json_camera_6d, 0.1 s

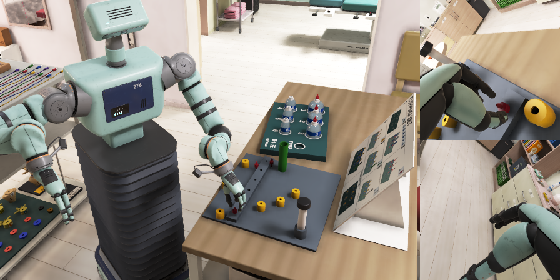R -381 177 1046, 3 84 54, 59 42 -69, 81, tips 13 -10 103, 18 89 104, 3 90 105. L 81 213 1299, 6 86 51, -72 -31 62, 14, tips 13 -21 104, 13 -59 105, 5 -37 62. Base. Camera 925, -3 -85 -53
{"right": {"position": [-0.381, 0.177, 1.046], "rotation": [0.806, -0.340, 0.484, 0.590, 0.415, -0.692], "gripper": 0.081, "thumb": [0.013, -0.010, 0.103], "index": [0.018, 0.089, 0.104], "middle": [0.003, 0.090, 0.105]}, "left": {"position": [0.081, 0.213, 1.299], "rotation": [-0.692, 0.406, -0.597, -0.719, -0.314, 0.620], "gripper": 0.014, "thumb": [0.013, -0.021, 0.104], "index": [0.013, -0.059, 0.105], "middle": [0.005, -0.037, 0.062]}, "base": [0.000, 0.000, 0.000]}

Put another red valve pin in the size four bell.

{"right": {"position": [-0.381, 0.177, 1.046], "rotation": [0.807, -0.340, 0.484, 0.590, 0.416, -0.692], "gripper": 0.081, "thumb": [0.013, -0.010, 0.103], "index": [0.018, 0.089, 0.104], "middle": [0.003, 0.090, 0.105]}, "left": {"position": [0.081, 0.223, 1.304], "rotation": [-0.691, 0.406, -0.599, -0.720, -0.312, 0.619], "gripper": 0.014, "thumb": [0.013, -0.020, 0.104], "index": [0.013, -0.059, 0.105], "middle": [0.005, -0.036, 0.062]}, "base": [0.000, 0.000, 0.000]}
